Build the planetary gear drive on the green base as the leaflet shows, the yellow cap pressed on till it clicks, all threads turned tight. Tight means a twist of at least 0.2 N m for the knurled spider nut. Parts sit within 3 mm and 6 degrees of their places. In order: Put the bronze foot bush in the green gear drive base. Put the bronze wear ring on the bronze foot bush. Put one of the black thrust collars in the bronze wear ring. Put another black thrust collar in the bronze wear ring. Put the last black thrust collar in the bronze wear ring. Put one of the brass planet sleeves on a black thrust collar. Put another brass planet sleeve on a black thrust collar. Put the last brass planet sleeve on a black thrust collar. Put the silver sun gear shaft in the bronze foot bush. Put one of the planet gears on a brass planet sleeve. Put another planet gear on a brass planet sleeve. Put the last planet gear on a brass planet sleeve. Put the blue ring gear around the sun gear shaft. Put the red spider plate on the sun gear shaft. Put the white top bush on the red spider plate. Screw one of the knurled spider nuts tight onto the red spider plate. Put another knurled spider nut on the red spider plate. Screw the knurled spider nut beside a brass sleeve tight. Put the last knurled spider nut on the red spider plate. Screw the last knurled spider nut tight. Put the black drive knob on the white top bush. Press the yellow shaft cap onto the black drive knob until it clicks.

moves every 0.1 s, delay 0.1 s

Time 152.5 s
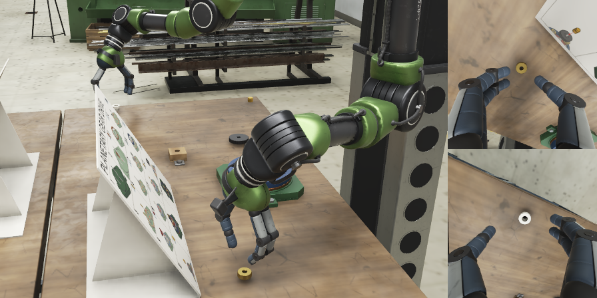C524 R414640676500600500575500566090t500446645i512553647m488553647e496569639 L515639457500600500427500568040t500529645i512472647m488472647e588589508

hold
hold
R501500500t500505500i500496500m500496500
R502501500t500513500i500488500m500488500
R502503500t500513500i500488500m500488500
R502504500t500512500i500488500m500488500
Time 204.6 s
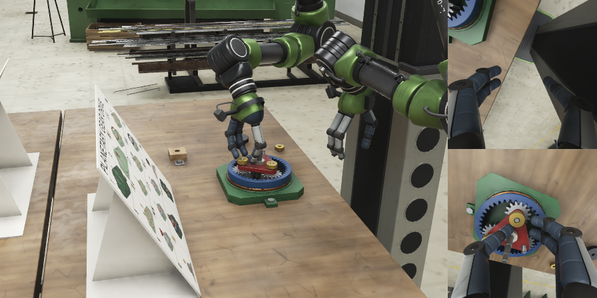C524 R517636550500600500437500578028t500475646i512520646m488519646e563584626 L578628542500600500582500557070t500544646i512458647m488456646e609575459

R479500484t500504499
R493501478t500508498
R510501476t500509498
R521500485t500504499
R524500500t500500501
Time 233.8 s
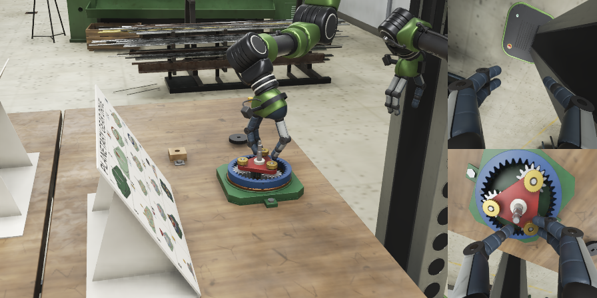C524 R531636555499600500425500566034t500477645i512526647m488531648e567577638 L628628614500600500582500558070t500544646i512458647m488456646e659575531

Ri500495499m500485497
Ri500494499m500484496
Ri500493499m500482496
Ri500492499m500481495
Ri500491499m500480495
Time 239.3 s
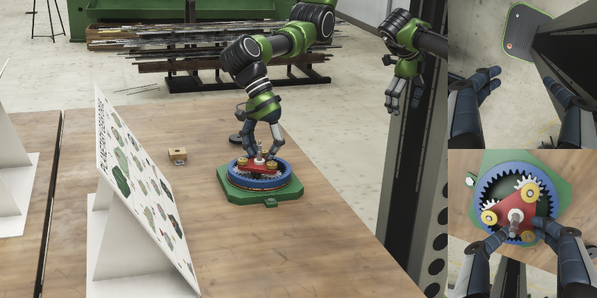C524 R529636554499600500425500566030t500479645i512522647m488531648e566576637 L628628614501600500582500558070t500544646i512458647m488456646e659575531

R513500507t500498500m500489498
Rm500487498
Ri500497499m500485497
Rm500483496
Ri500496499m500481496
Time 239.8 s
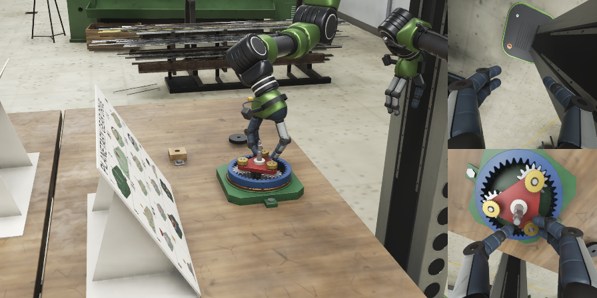C524 R531636555499600500425500566034t500477645i512524647m488532648e567577638 L628628614501600500582500558070t500544646i512458647m488456646e659575531

R508500505i500496499m500479495
R513500511i500495499m500478495
R510500519m500477494
R499500527i500492498m500479493
R486500523i500488497
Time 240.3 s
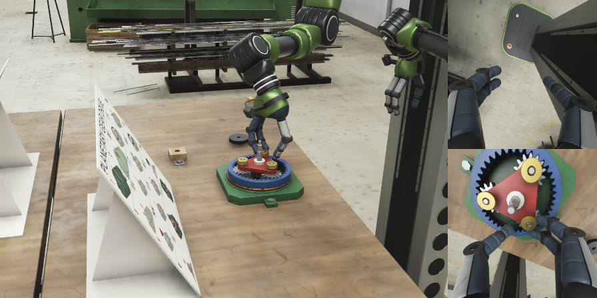C524 R532636560500600500425500566024t500477645i512525647m488511643e569580643 L628628614500600500582500558070t500544646i512458647m488456646e659575531

R480499508i500491498m500507502
R480500493i500500501m500513504
R480500485i500503501m500512504
R484499480m500507502
R500499476t500508498
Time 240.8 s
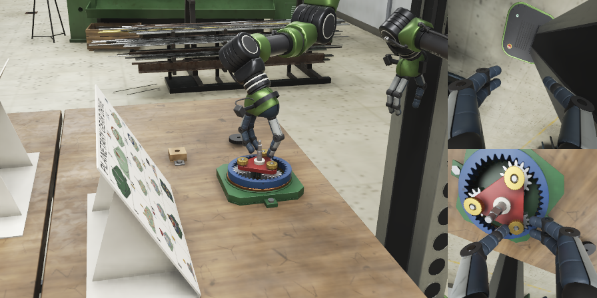C524 R525637558500600500425500566032t500471646i512521646m488520646e564576638 L629628614500600500581500558070t500544646i512458647m488456646e660575531

R517499480t500508499i500501500
R525499493t500503499
R524498508t500501500
R523500517t500499500m500492499
R514500522t500498501m500488498
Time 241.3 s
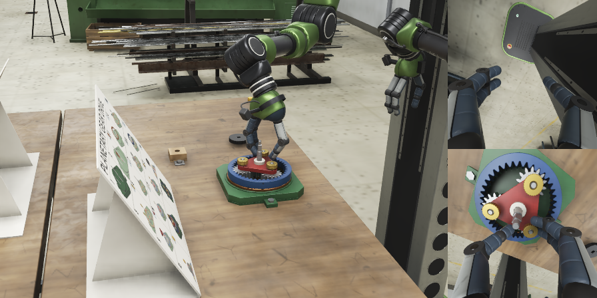C524 R531636555499600499425500566032t500478645i512525647m488531648e567577639 L628628614501600500582500558070t500544646i512458647m488456646e659575531

R499501529m500487498
R486500525i500491498m500494498
R480499509i500493499m500499500
R480500494i500498500m500502501
R480500485
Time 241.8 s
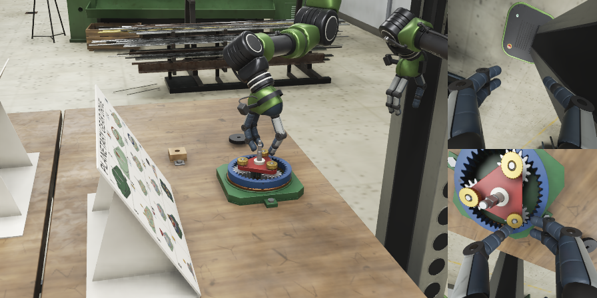C524 R528637562500600500425500566031t500473647i512521646m488520646e567578642 L629628614500600500582500558070t500544646i512458647m488456646e660575531

R485499485t500505499i500501500m500502500
R501500491t500509498
R515500498500496500500t500509498
R516500503500486500500t500507498
R510499503499477501500
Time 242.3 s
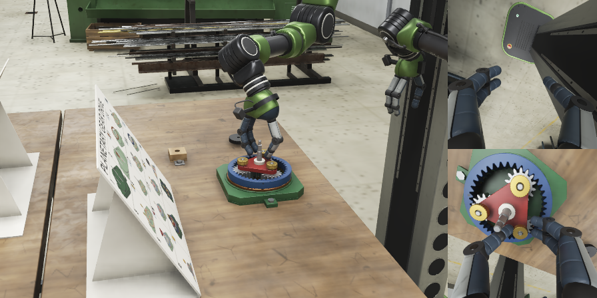C524 R528637558500600500422500562026t500478645i512522646m488522646e565577639 L628628614501600500582500558070t500544646i512458647m488456646e659575531

R504500502500473500500
R501500501500476500500
R500500500500485500500t500501500
R500499501500493500500t500499500
hold
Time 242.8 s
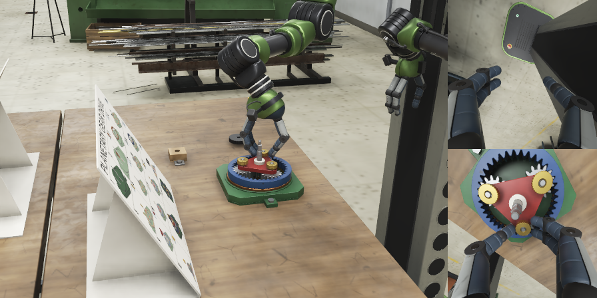C524 R529637558500600500407500537025t500480645i512522646m488522646e563574635 L628628613501600500582500558070t500544646i512458647m488456646e660575531

R501499502t500498500
Rt500498501
Rt500501501i500497500m500497500
Rt500503501i500495500m500496500
Rt500504500m500496500
Rt500505500i500495500m500496500
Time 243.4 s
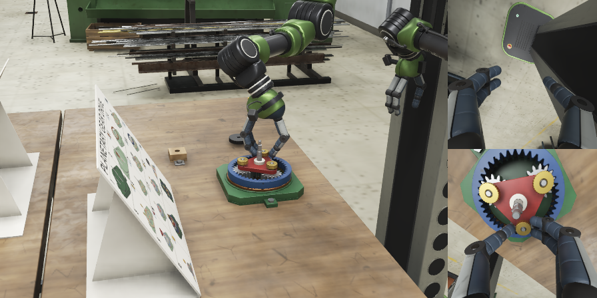C524 R529637558500600500407500536022t500480646i512519646m488519646e563574634 L628628614500600500582500558070t500544646i512458647m488456646e660575531

Rt500501500i500495500m500496500
Rt500504498i500497499m500498499
Rt500513495i500492497m500492497
Rt500521491i500486494m500486494
R501499501500501500500t500519492
R500499502500508500500i500486494m500486495
R500499502500517500500
R500499501500524500500t500518492
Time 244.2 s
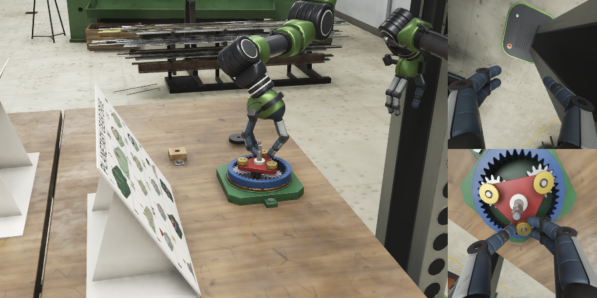C524 R529637558500600500409500541016t500483645i512516646m488517646e564575636 L628628614500600500582500558070t500544646i512458647m488456646e660575531

R500499501499527500500t500521491i500484494m500484494
R500499501499528500500
R500499502499528500500
R500499501500528500500
R500499501500528500500
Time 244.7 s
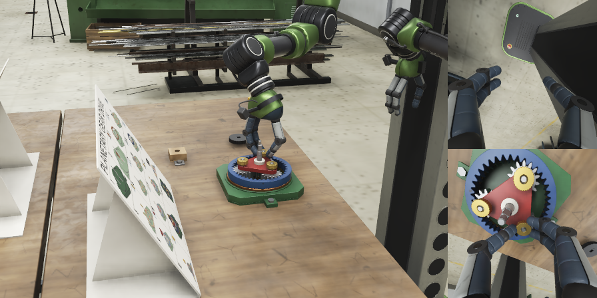C524 R529637558500600500431500573016t500483645i512516646m488517646e568579641 L628628614500600500582500558070t500544646i512458647m488456646e660575531

R501499502500528500500
R501499502499527500500
R502499502499520500500
R502499502
Ri500487495m500482493
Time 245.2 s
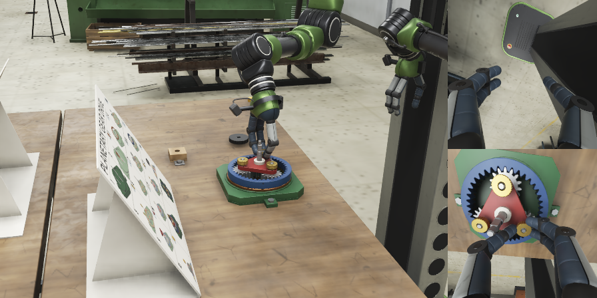C524 R528637557500600499461501592015t500483645i512514646m488518646e571581645 L628628614501600500582500558070t500544646i512458647m488456646e660575531

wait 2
Rt500512495i500493497m500489496
Rt500501500i500499500m500499500
Rt500499500i500501500m500501500
Rt500498500i500502500m500502500
Rt500497500i500504500m500503500
Rt500497500m500504500
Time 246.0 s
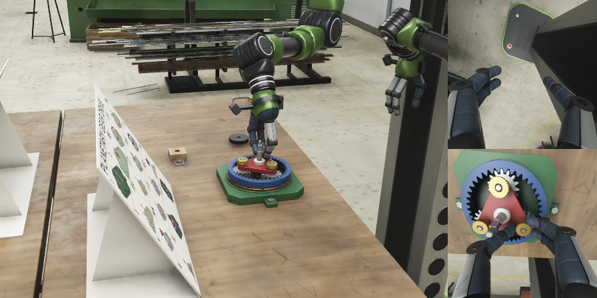C524 R529637558500600499463501593021t500480645i512516646m488520647e572581646 L628628614500600500582500558070t500544646i512458647m488456646e660575531

Rt500497500i500503500m500502500
Ri500502499
hold
hold
R500499501500494500500i500499500
R501499501500481500500
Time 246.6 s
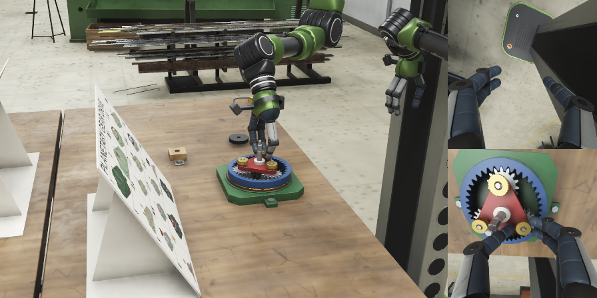C524 R529637558500600499462501592027t500477645i512520646m488523647e571581645 L628628614500600500582500558070t500544646i512458647m488456646e660575531

R501500502500467500500i500501501
R501500502500455501500i500502501
R501499502500451500500i500502500
R501499501500453500500
R501499501500462499500
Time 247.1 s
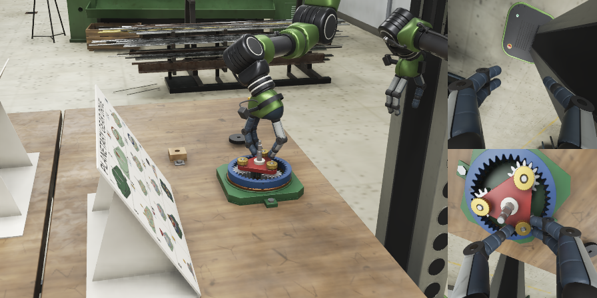C524 R529637558500600499416500554027t500477645i512521646m488523647e565576638 L628628614500600500582500558070t500544646i512458647m488456646e660575531

R501499501500477500500i500501500
Rt500499500
hold
hold
Ri500501500
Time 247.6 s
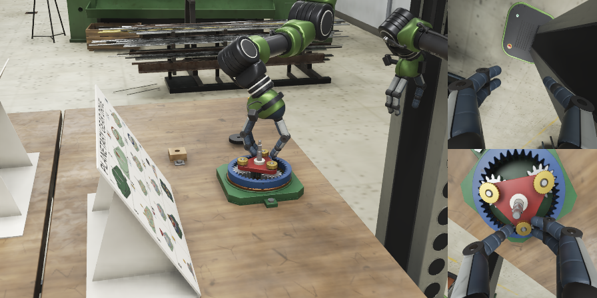C524 R529637558500600499407500536029t500476645i512522646m488523647e563574635 L628628614500600500582500558070t500544646i512458647m488456646e660575531

hold
hold
hold
R500499502
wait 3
Rt500503500i500498500m500497500
Rt500504500i500496500m500495500
Rt500504500m500495500
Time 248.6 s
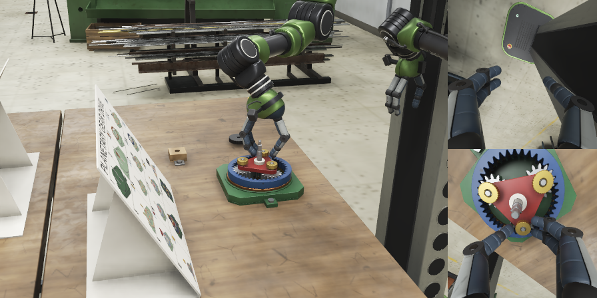C524 R529637558500600499407500537025t500479645i512521646m488520647e563574635 L628628614500600500582500558070t500544646i512458647m488456646e660575531

Rt500504500i500496500m500495500
Rt500504500i500496500m500495500
Rt500499500i500496501m500498500
Rt500501499i500501500
Rt500509497i500495498m500493497
Rt500517493i500490496m500487495
Rt500520492i500487495m500485494
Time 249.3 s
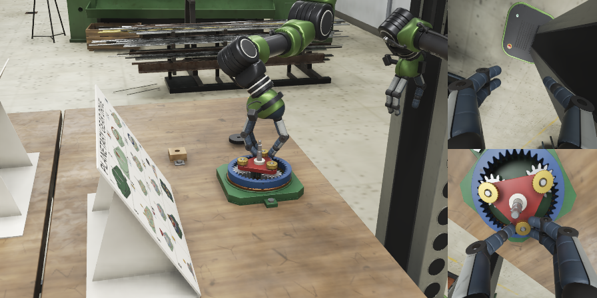C524 R529637558500600500407500537017t500482645i512517646m488516646e563574635 L628628614500600500582500558070t500544646i512458647m488456646e660575531

R500499501500501500500i500487495m500485494
R500498501500508500500i500486495
R500498501500517500500
R500499501500524500500t500519492m500484494
R500499501500527500500t500520491i500486494m500483493
R500499501500528500500
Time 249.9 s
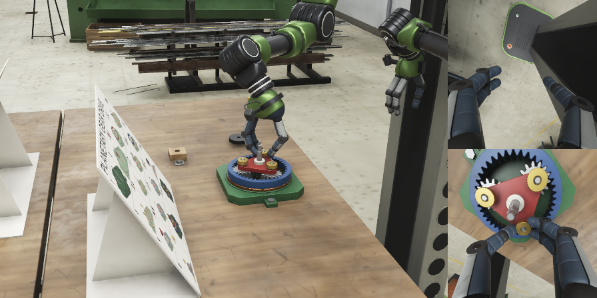C524 R529637558500600500416500554016t500483644i512516646m488516646e565576638 L628628614500600500582500558070t500544646i512458647m488456646e660575531

R500499501500528500500
R500499502499528500500
R501499502499528500500
R501499502500528500500i500489495m500481492
R502498502500527500500
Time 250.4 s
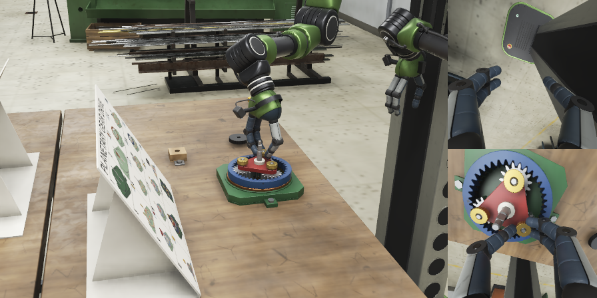C524 R529637557500600500444500583015t500483644i512514645m488517647e569580643 L628628614501600500582500558070t500544646i512458647m488456646e660575531

R502499503500520500500
Ri500491497m500479492
hold
hold
hold
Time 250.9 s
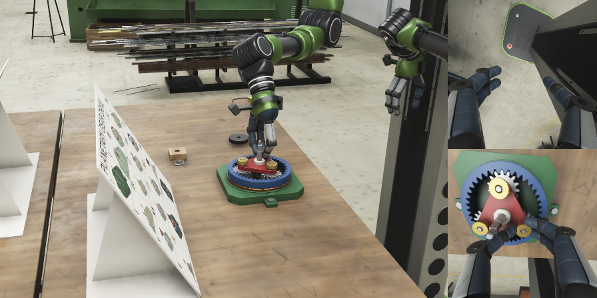C524 R528637557500600500463500593015t500483644i512512645m488518647e571581645 L628628614500600500582500558070t500544646i512458647m488456646e659575531

Rt500511496i500496498m500488496 L491501502500496500500
R504499503t500501500i500499500m500499500 L479502502500491500500
Rt500499500i500501500m500501500 L461504503500483500500
R504497503t500498500i500503500m500502500 L448505504500478501500
R503488502t500497500i500504500m500503500 L439506504499474501500
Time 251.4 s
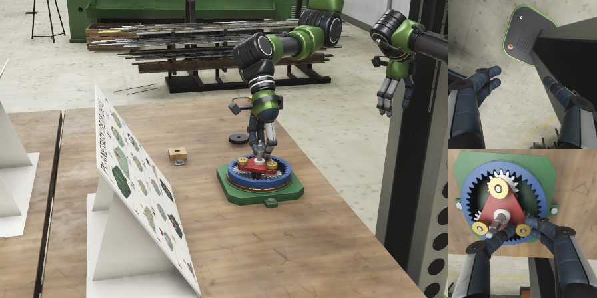C524 R528637558500600500463500593020t500480645i512515646m488520647e571581645 L617629614501600501571499570070t500544646i512458647m488456646e666577541

R502476502t500496500i500507500m500505500 L435507503499473501500
R499461504t500495500i500507500 L433507502499472501500
R493455508t500497500m500502499 L432507502500472501500
R481462521i500503501 L432507502500472501500
R468476535i500502501 L432507503499472501500
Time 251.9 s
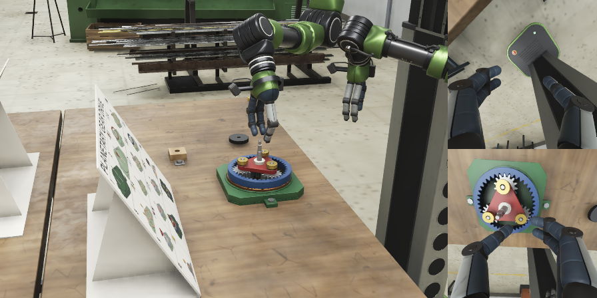C524 R526622560500600499463500593031t500475645i512523646m488524646e570581646 L589632613501600501537499593070t500544646i512458647m488456646e660584561

R458492547 L432506503499472501500
R453502552 L432506504499472501500
R451508554 L433506504500472501500
R451509554 L433507504500472501500
R452510553 L434507503499471501500
